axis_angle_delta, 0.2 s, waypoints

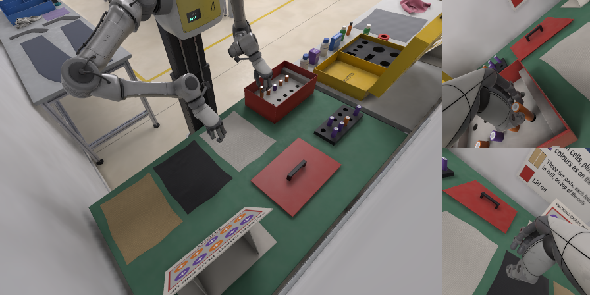R 491 -272 1003, 0 0 -100, 100 1 0, 30, tips 15 27 134, 26 73 135, 6 74 135, -11 43 71. L 371 132 938, 0 0 -100, -100 -1 0, 12, tips 16 -36 134, 26 -65 135, 7 -64 135, -11 -46 60. Base. Camera 1033 -598 1727, -52 33 -79, 65 76 -11

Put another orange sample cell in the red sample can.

right position: 0.0 0.0 0.0; gripper: 3.0; thumb: -0.1 0.0 0.0; middle: 0.0 0.0 0.0; ring: 0.0 0.0 0.0
left position: 0.0 0.0 0.0; rotation: -0.83 -0.52 -0.20 0.1; gripper: 0.0; thumb: -0.1 -2.0 -0.7; index: -0.2 1.1 -0.4; middle: 0.0 0.8 -0.4; ring: 0.0 0.0 0.0
base: 0.0 0.0 0.0
